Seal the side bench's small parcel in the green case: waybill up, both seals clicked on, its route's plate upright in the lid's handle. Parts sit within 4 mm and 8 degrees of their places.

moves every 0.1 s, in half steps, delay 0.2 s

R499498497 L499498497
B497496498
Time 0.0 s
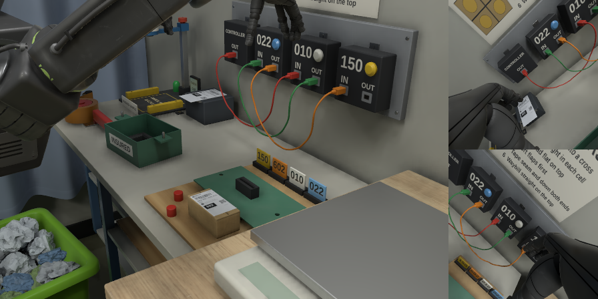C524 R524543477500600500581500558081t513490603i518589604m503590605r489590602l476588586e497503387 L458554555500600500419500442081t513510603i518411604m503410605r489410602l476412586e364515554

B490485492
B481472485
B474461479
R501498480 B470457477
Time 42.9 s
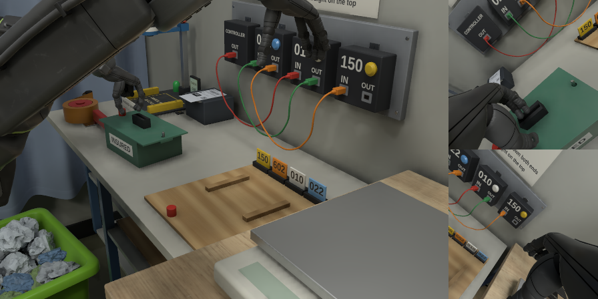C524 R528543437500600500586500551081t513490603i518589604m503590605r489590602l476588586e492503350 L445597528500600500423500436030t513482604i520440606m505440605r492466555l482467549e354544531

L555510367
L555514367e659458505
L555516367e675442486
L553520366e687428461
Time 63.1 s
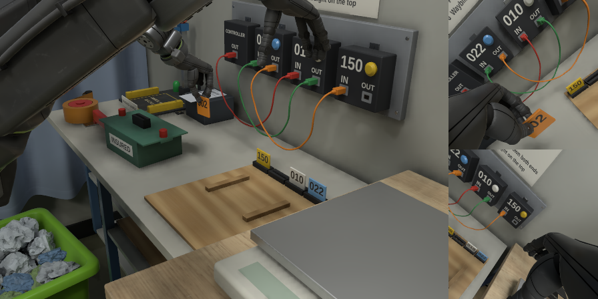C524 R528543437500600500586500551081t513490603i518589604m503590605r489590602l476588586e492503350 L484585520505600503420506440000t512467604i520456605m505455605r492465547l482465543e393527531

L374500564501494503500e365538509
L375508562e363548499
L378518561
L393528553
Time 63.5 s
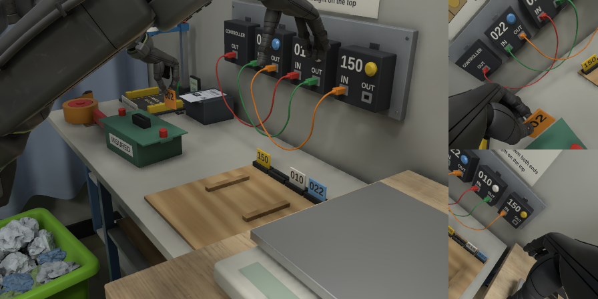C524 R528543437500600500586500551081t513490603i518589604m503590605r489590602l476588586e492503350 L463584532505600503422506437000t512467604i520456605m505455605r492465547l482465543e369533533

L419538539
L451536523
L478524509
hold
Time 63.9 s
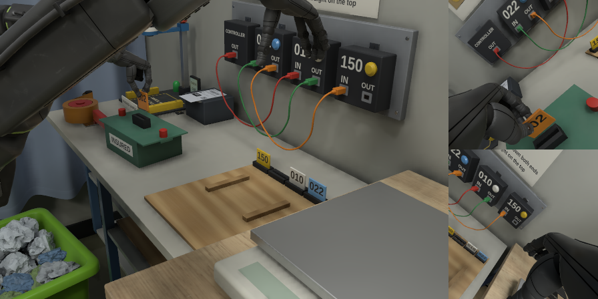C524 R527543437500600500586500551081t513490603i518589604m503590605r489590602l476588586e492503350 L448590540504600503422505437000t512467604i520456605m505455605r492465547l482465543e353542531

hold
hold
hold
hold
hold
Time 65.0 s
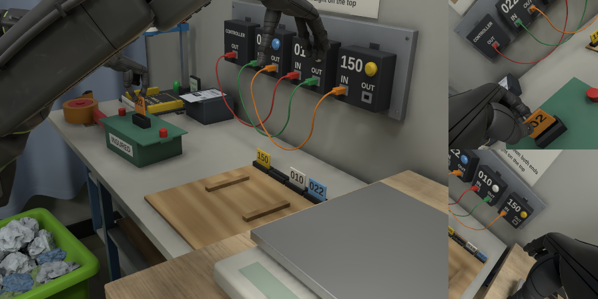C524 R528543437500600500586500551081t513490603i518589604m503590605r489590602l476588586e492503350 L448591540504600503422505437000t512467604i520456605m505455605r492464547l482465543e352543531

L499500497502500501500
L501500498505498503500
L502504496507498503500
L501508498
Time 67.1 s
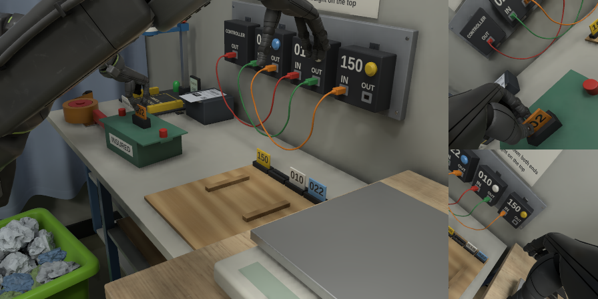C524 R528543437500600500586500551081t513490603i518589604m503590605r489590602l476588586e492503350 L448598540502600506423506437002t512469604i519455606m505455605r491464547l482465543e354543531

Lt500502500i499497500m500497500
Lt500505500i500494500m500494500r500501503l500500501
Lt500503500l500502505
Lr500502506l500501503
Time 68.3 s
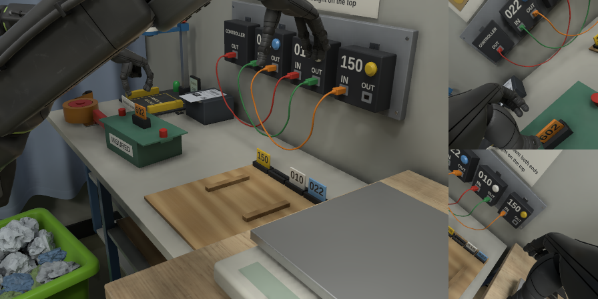C524 R528543437500600500586500551081t513490603i518589604m503590605r489590602l476588586e492503350 L448582540502600506423506437039t513487604i520435606m505435605r491465554l482467548e353541531

L499442497
L499466497l501500501
hold
hold
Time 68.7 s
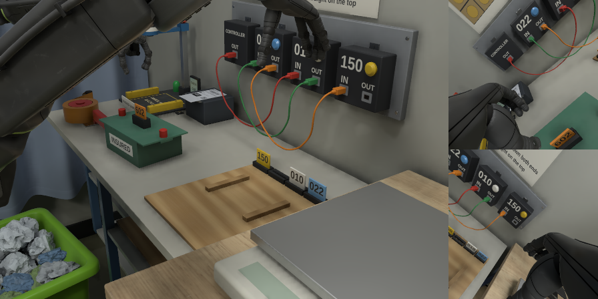C524 R528543437500600500586500551081t513490603i518589604m503590605r489590602l476588586e492503350 L448571540502600506423506437040t513487605i520435606m505434605r491466555l482467549e354538531

hold
hold
hold
hold
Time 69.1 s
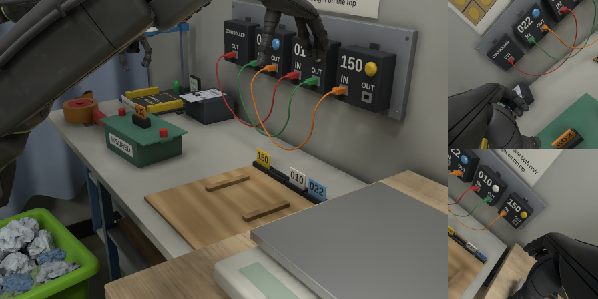C524 R528543437500600500586500551081t513490603i518589604m503590605r489590602l476588586e492503350 L448570540502600506423506437040t513487605i520435606m505434605r491466555l482467550e354538531

hold
hold
hold
hold
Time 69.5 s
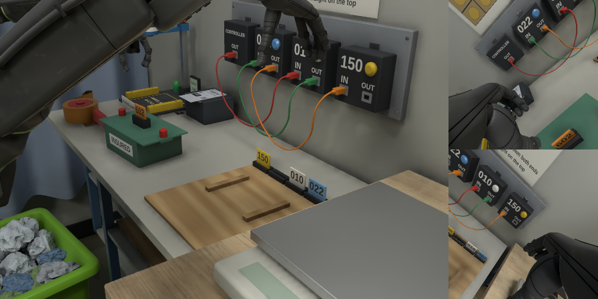C524 R528543437500600500586500551081t513490603i518589604m503590605r489590602l476588586e492503350 L448570540502600506423506437040t513487605i520435606m505434605r491466555l482467550e354538531

done
